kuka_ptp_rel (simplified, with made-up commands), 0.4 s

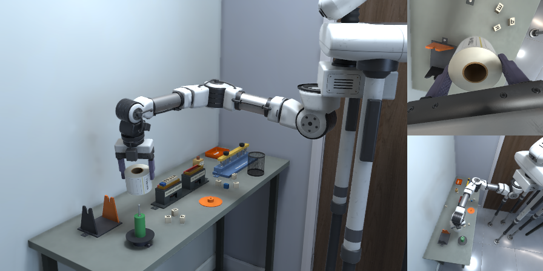R joints 23 97 -92 84 -88 99 -34, 786 150 194, -1 -19 -98, -100 -8 2, 81. Torso joints 638. Base. Camera 354 1330 704, 18 -94 -29, -98 -19 1

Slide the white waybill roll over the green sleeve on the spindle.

PTP_REL {A1 -10.97, A2 1.59, A3 -3.97, A4 -5.45, A5 4.04, A6 0.09, A7 16.45}
GRIP(76.8)
